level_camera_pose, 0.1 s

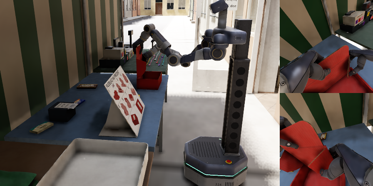R 16 434 2121, -11 53 -84, -98 8 19, 32, tips 14 16 124, 21 63 126, 4 62 126, -13 63 121, -28 62 109. L -8 339 2048, 12 96 24, 93 -2 -36, 0, tips 17 -41 123, 21 -53 126, 4 -51 124, -13 -49 122, -27 -48 109. Base. Camera 1398, 0 31 95, 100 1 0
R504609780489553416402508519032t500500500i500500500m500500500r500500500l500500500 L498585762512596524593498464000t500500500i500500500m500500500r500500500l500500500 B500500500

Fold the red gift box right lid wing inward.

R504609780489553416402509519000t504533491i499482494m501495496r500494500l500498500 L498587762513596524593497464000t494473486i498520490m500507496r501501500
